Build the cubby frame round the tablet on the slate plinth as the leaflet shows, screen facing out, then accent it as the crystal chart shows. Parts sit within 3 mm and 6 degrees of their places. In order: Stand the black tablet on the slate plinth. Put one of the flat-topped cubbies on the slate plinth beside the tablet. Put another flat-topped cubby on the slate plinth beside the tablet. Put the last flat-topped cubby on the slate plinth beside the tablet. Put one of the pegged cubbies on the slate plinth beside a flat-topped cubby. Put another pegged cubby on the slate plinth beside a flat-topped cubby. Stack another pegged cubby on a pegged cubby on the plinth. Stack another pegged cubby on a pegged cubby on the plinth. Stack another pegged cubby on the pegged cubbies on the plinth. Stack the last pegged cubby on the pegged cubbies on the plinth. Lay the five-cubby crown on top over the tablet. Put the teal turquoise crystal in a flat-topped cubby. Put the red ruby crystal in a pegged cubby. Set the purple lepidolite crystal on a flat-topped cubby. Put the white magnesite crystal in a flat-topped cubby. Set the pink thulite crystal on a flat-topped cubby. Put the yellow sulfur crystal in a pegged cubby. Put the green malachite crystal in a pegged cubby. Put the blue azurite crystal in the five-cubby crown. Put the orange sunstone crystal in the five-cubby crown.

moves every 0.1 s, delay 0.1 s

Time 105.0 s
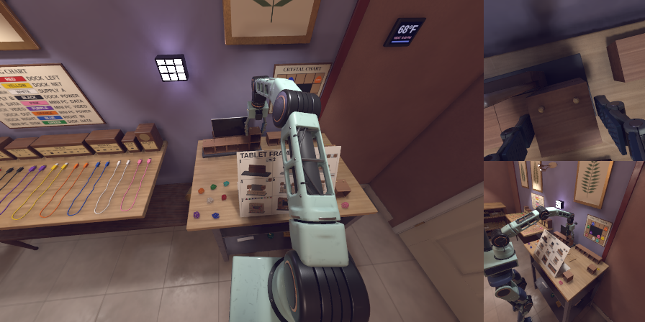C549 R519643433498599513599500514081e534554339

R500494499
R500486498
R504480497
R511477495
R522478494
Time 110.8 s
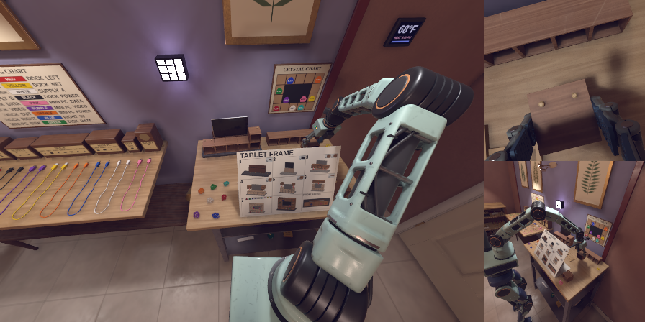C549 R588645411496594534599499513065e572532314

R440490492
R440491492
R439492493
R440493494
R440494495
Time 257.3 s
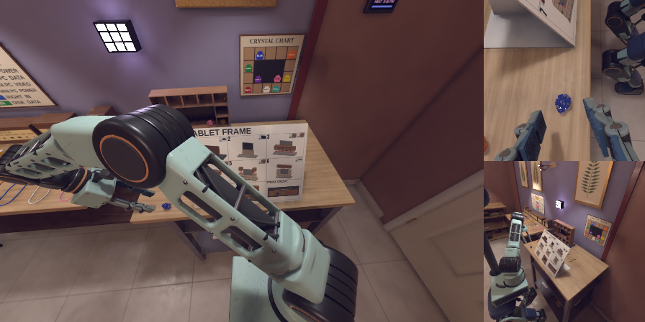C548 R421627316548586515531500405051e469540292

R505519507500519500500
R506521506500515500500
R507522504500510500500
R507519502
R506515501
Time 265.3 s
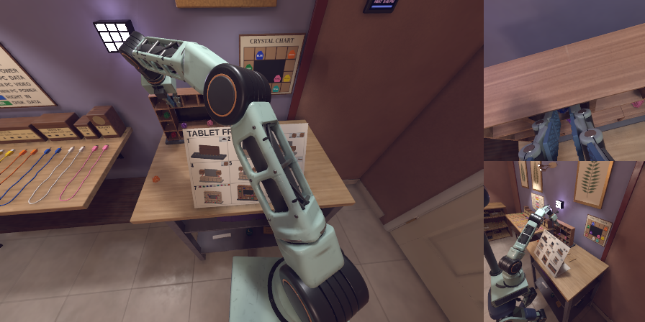C548 R427589414492582557599500513014e499534317

R501497491
R503492481500500500506
R503482477
R502476479500500500524
R502471484
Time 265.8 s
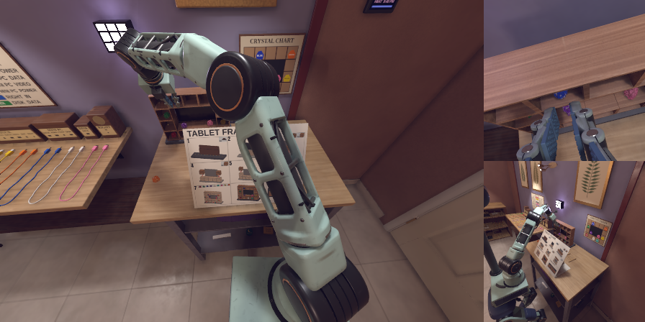C548 R428584406492582557599500513022e503527311

R502467488499500500522e504493494
R501470492e502497497
R501480495
R500490497
hold
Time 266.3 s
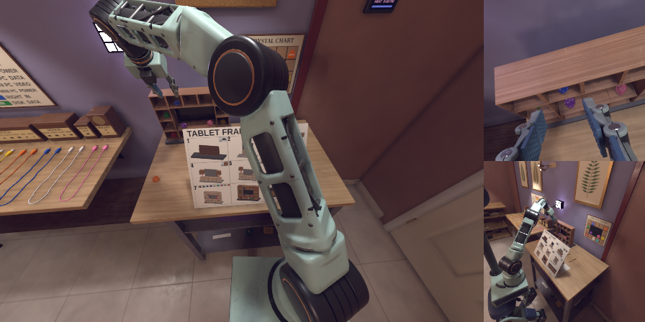C548 R429570401492582557599500513048e504524309

hold
hold
hold
R499514505500500500485
R499528509500500500470
R498537513
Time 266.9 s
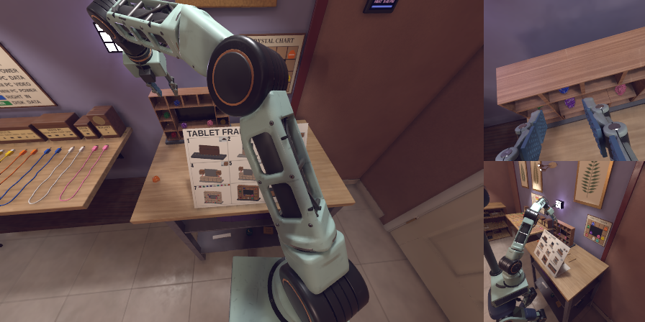C548 R428574402492582556599500513045e503525310

R498536514
R498528514
R498519512
R499509506
R500502502
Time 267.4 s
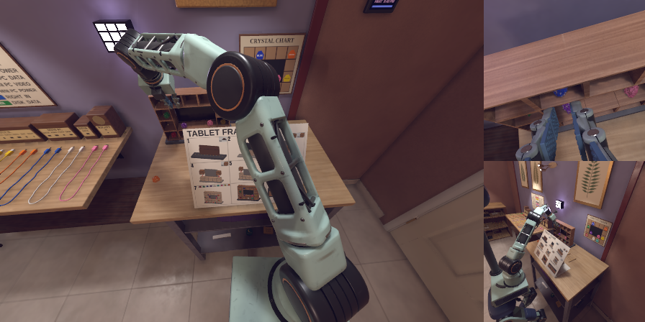C549 R428589408493582556599500513018e502530314

hold
R501499500501500500496
R500500500
R500500501
R499501507
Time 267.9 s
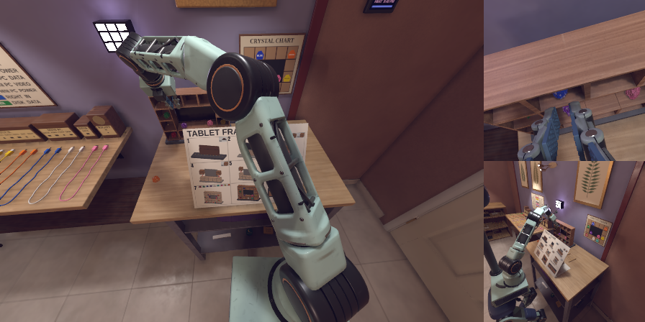C548 R427589409492582557599500513015e502530314

R498502512
R498502512
R498501508
R499500505500500500500
R498500504
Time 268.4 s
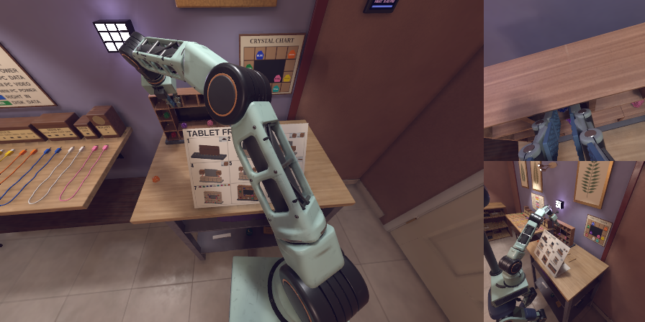C548 R427590414492582557599500513014e499535317

hold
R500500499
R502497490
R504492481500500500505
R505484476
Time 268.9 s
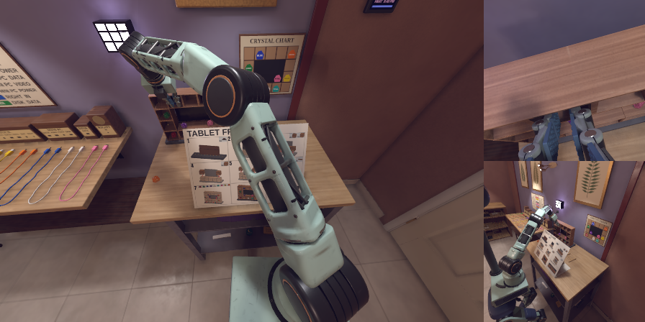C549 R427589412493582557599500513015e501531315

R503477477500500500520
R502470482
R502467488499500500523e504493494
R501471492e502497497
R501478495
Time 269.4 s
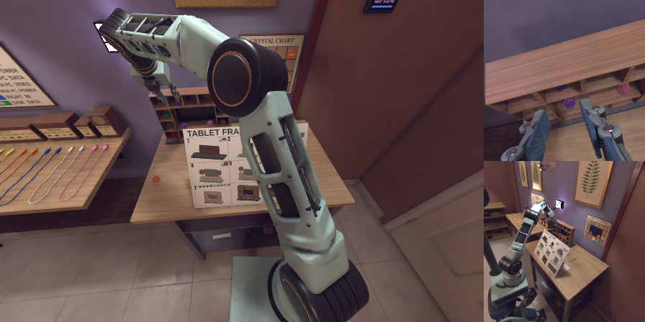C548 R429574402492582557599500513048e504524309

R500488497
hold
hold
hold
R497510500504500500497
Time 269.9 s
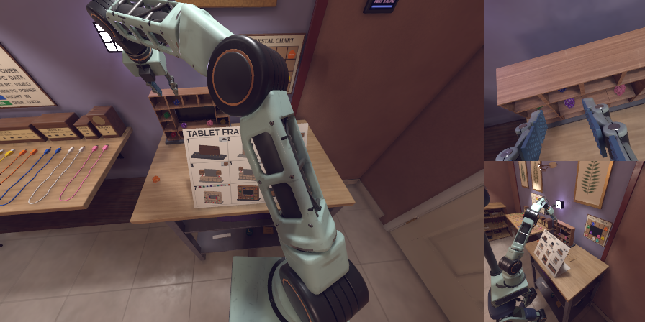C548 R429570401492582557599500513048e504524309

R495521500507500501492
R494529499509500501500
R494533500511500501493
R492537499512500502500
R492538500512500502495
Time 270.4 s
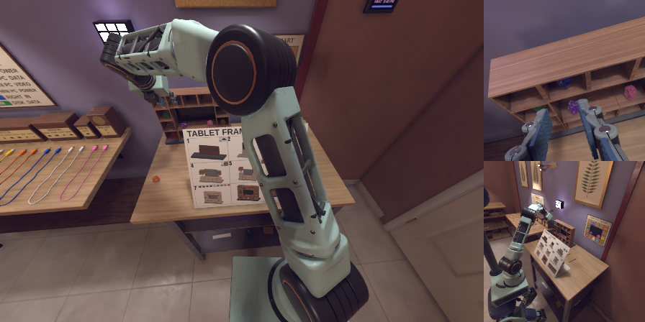C548 R425586401491571570599500513035e504520303

R493536503510500501500
R494532506508500501500e488509503
R495526509505500501500
R497519511503500501500
R498512510
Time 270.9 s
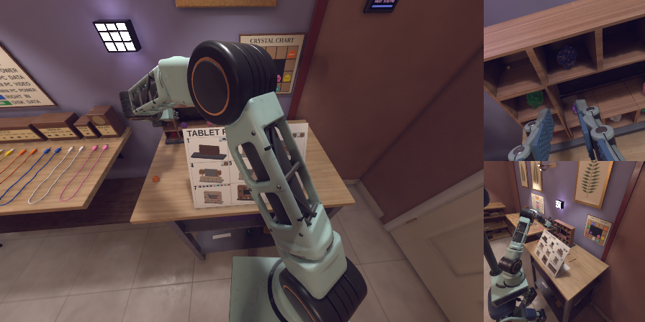C549 R422602404489561579599500513030e497524305

R499507507
R500503504
hold
hold
R500500500
hold
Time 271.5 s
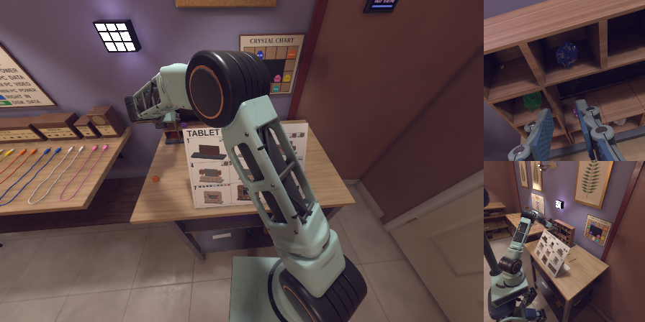C548 R422604406489560579599500513030e496526306

R499502505
R498503510
R498504513
R498503514
R498501513
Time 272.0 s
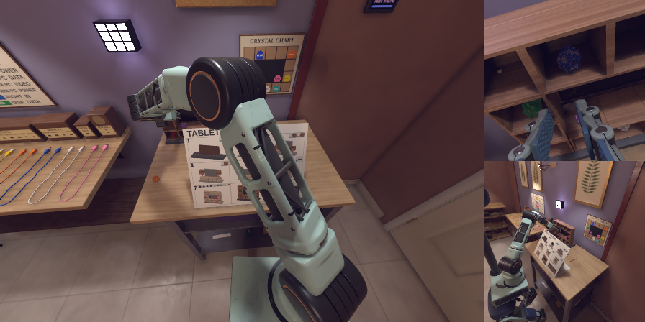C549 R421605411489561579599500513030e495528308

R499501512
R499500509
R499500507
R498501503
R498500500
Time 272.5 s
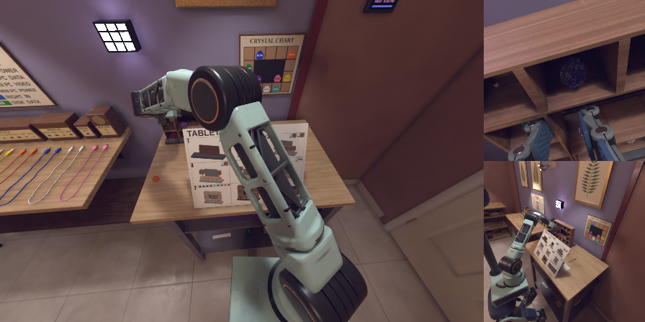C549 R421605416489561579599500513030e494532311

R498499499
R498499499
R500499496
R502499492
R503497486
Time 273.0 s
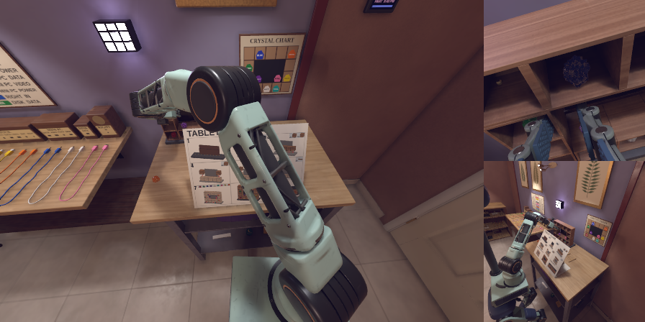C549 R420605414489560579599500513030e494531310

R502497480
R498495478497500499500
R492493479493500498500
R482490484488500498500
R476485487484500498511
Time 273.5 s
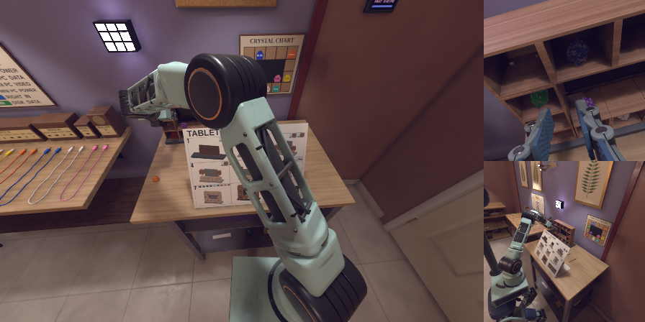C548 R417601404490568573599500513030e495528308

R482476489487500499500
R492468489493500499518
R498467490
R499475493
R500487497500500500500
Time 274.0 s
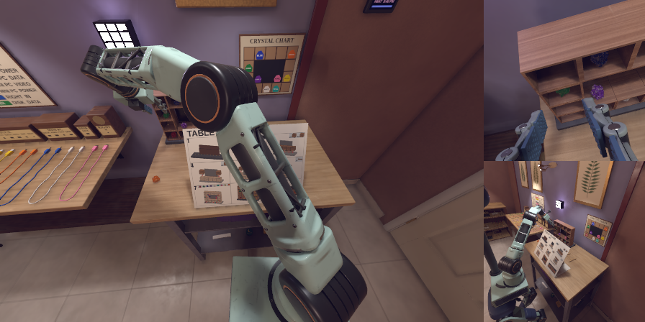C548 R412587398492577564599500513048e493530308

R500496499
hold
hold
R498499487499505500500
R495500471497510500500
R491504458495516500500e480506490
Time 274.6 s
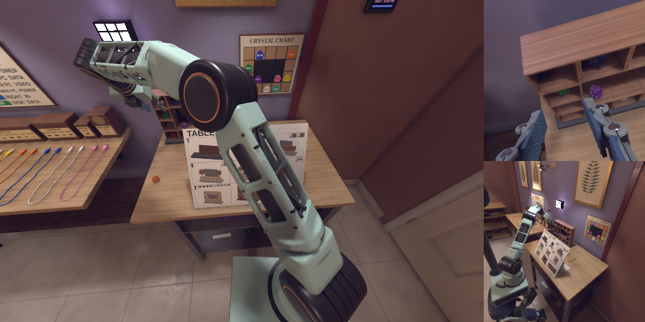C549 R411586394495578563600500508048e491530305

R491511454493522501500e472515490
R491521451492526501500e465522489
R491528450492528501500e463528490
R491534453492528502500e465532492
R492539456492528503500
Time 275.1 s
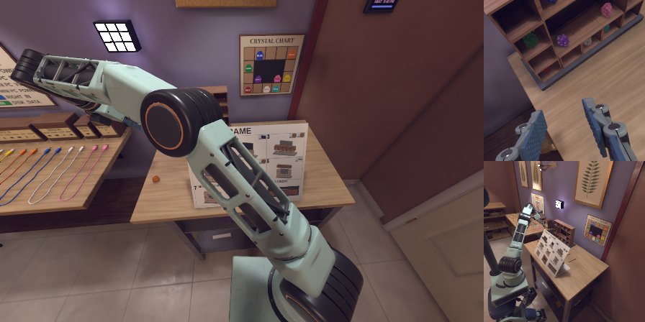C548 R407595369518585549594501465048e474541300

R493543460492528504500
R494545464493527504500
R495543471494522504500
R495538478496517504500
R497529485498510503500
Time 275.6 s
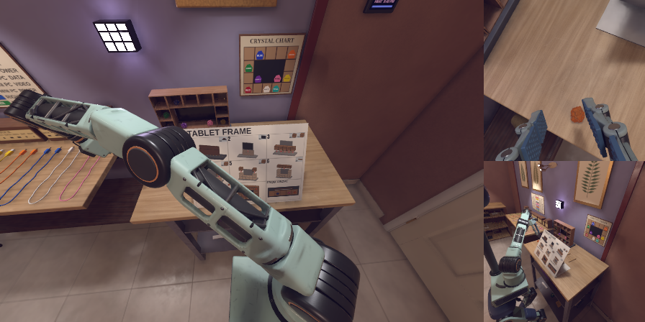C548 R404618350529592527567500426048e465554300

R498519491499505501500
R500508496
R500503499
hold
hold
